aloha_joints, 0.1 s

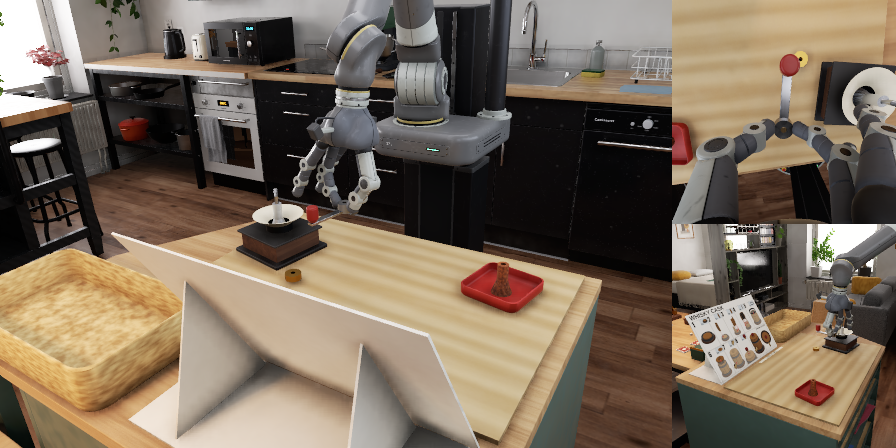R joints -15 20 1 107 -23 56 105, 583 122 149, 13 -6 -99, -16 -99 4, 20, tips 0 -24 175, 30 99 175, 0 20 178, -30 97 175. Torso joints 787. Base. Camera 1361 703 534, -72 -56 -41, -59 80 -6
[-0.258, 0.342, 0.023, 1.864, -0.396, 0.973, 1.833, 0.13, 0.000, -0.024, 0.175, 0.030, 0.099, 0.175, 0.000, 0.020, 0.178, -0.030, 0.097, 0.175, 0.787, 0.000, 0.000, 0.000]

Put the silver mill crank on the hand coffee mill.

[-0.189, 0.305, 0.003, 1.859, -0.386, 1.016, 1.716, 0.03, 0.000, 0.000, 0.164, 0.030, 0.095, 0.177, 0.000, -0.017, 0.159, -0.030, 0.096, 0.176, 0.787, 0.000, 0.000, 0.000]
